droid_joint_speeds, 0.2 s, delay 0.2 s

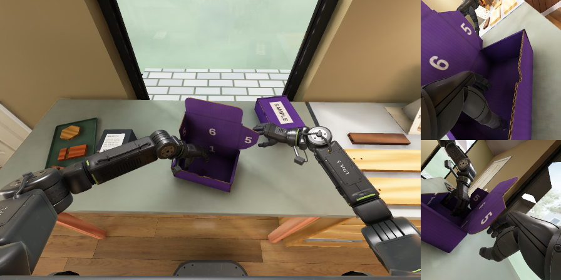R joints 20 37 -22 84 -76 53 109, 542 -174 981, 25 48 -84, 39 75 54, 30, tips 13 18 105, 17 61 105, 3 61 105, -10 61 102, -23 63 91. L joints 47 36 -74 93 60 -45 -8, 490 53 904, 0 0 -100, -48 88 0, 70, tips 13 3 105, 17 -80 105, 4 -81 105, -11 -81 102, -24 -81 89. Torso joints 856. Base. Head 0 52. Camera 129 -1 1519, 61 0 -79, 0 -100 0

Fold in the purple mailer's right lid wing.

[0.01, 0.00, 0.00, -0.01, 0.00, 0.00, 0.00, 0.62, 0.000, 0.000, 0.000, 0.000, 0.000, 0.000, 0.000, 0.000, 0.000, 0.000, 0.000, 0.000, 0.000, 0.000, 0.000, -0.03, -0.05, -0.01, -0.12, 0.05, 0.06, -0.09, 0.12, 0.000, 0.000, 0.000, 0.000, 0.000, 0.000, 0.000, 0.000, 0.000, 0.000, 0.000, 0.000, 0.000, 0.000, 0.000, 0.000, 0.000, 0.000, 0.00, 0.00, 0.00]
